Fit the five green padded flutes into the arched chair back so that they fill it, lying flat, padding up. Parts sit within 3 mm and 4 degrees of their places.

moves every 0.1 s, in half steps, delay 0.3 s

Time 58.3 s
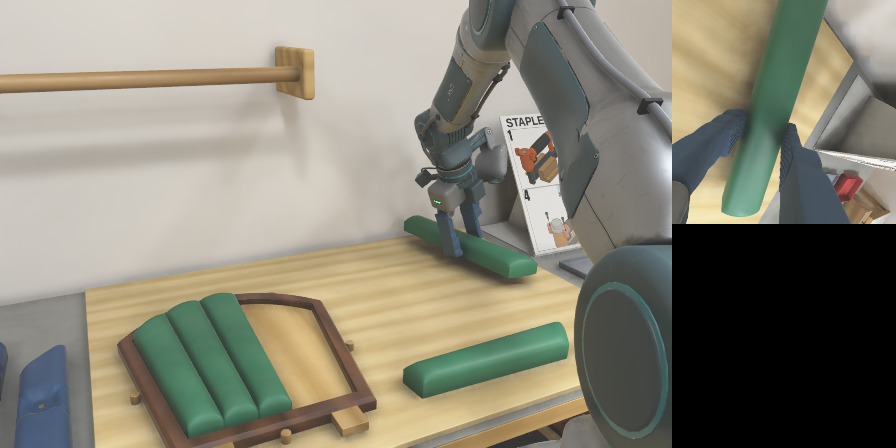C520 R568598505533590530569456557048e550494404

R434472440507446493500
R426484432506442492500
R423490428504442493500
R421496426502442493500
R420496424503440493500
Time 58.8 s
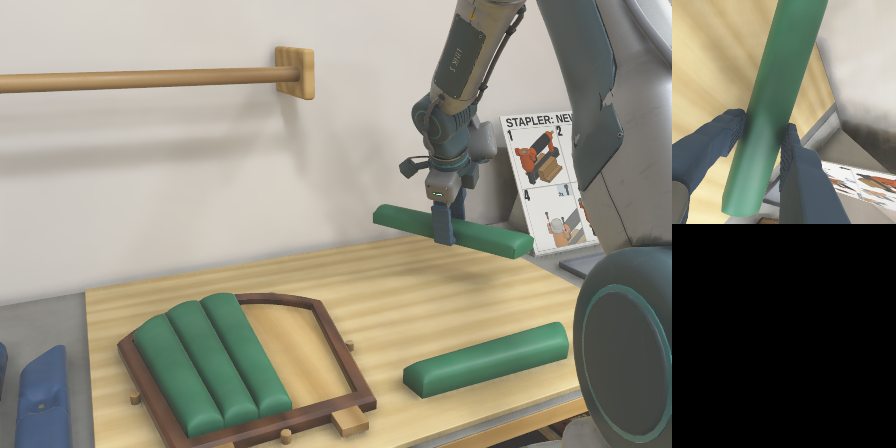C520 R555587494521585549539447576048e548474389

R421498425502440495500
R423500425500442496500
R429500430501446497500
R434502433500450498500
R435502434498450498500
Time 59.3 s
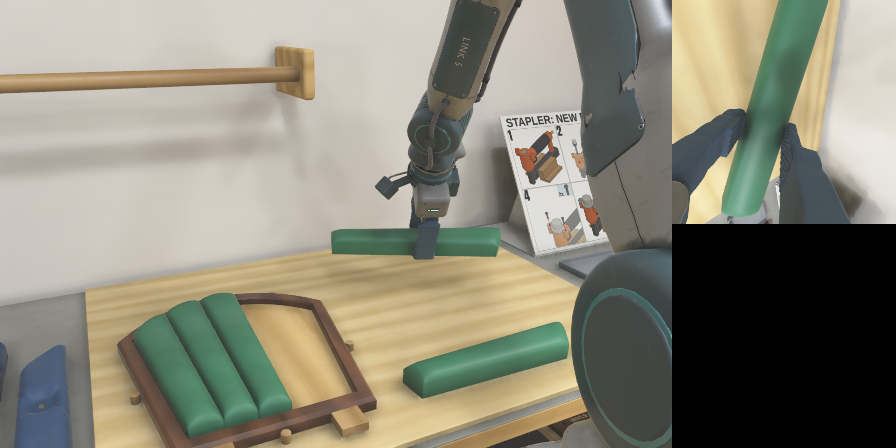C520 R535586476499583556494444583048e546463377

R431502431498446496500
R427500429496444496500
R427498431499442496500
R428496433497440495500
R428496434497440497500
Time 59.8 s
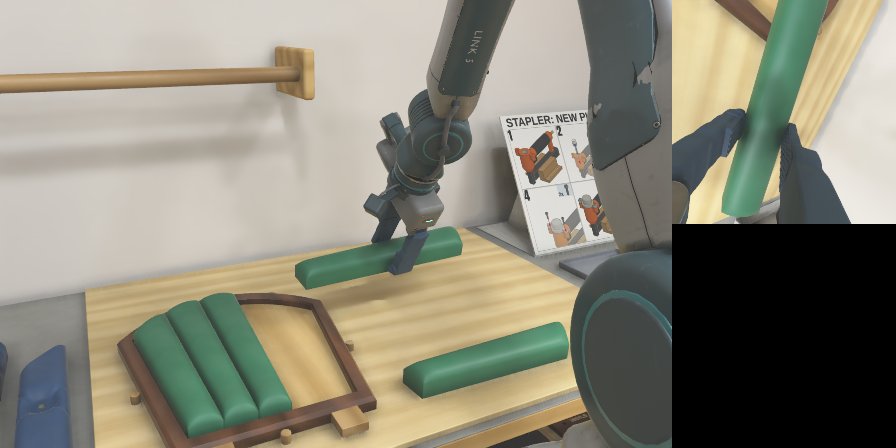C520 R518586459477583550456445571048e545458369

R431494435497440496500
R432494436498440496500
R434494438498440496500
R436496442499440496500
R439500444497440497500
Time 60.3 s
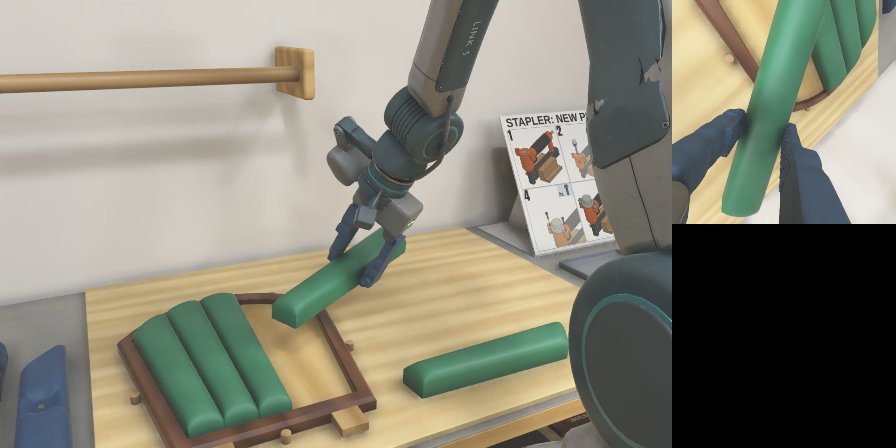C520 R500585443459585532425448540048e542455365

R439502446498440497500
R443510448498440496500
R445518450497440497500
R454536458495446497500
R465550468494456497500
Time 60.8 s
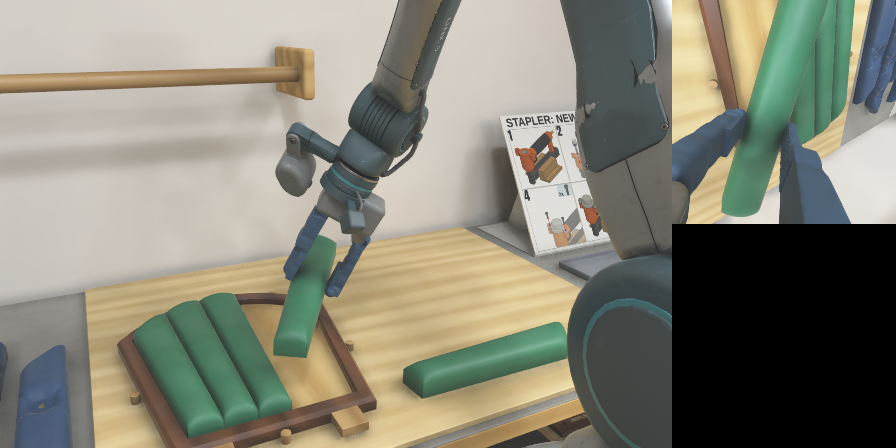C520 R484585428452588506412452498048e537456365

R479552481494470498500
R490542492494484498500
R498524498498494500500
R502510498
R502500498500500500500
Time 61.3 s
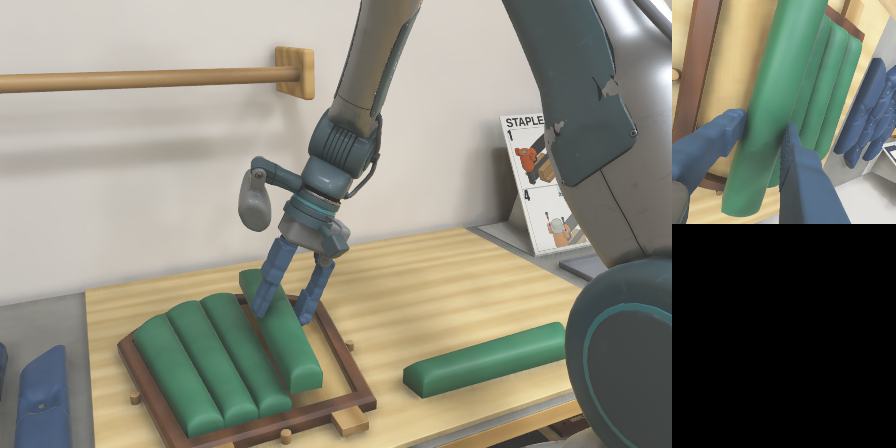C520 R475596420456589484418454467048e529464374

hold
hold
hold
hold
R504496498
